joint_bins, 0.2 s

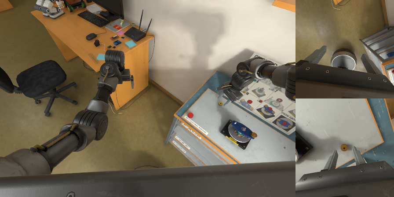R joints 72 42 -111 52 -55 9 -5, 554 -500 55, 0 0 -100, 94 34 0, 46. L joints 38 -9 -12 68 3 -107 12, 622 121 148, 0 0 -100, 0 -100 0, 110. Torso joints 825. Base. Camera 122 -3 768, 55 -3 -83, -5 -100 0

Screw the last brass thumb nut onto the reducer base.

127 125 127 123 128 131 126 106 128 128 129 127 128 129 128 255 128 128 128 128
